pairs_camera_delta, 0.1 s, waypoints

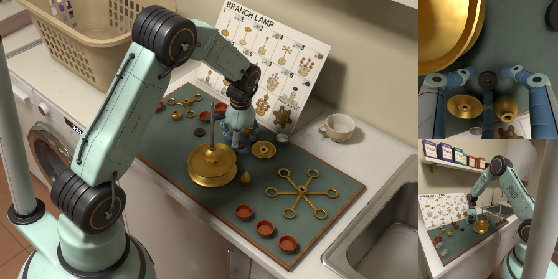R 86 9 1417, -1 72 69, 22 -67 71, 47, tips 0 -32 147, 27 16 147, -27 16 146. Base. Camera 1014, 0 -72 -69

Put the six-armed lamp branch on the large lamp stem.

position x=+0 y=+1 z=+0 grip=-1 thumb thumb_x=+0 thumb_y=+3 thumb_z=+0 index index_x=-2 index_y=-1 index_z=+0 middle middle_x=+2 middle_y=-1 middle_z=+1 | base forward=+0 left=+1 turn_left=+0.1
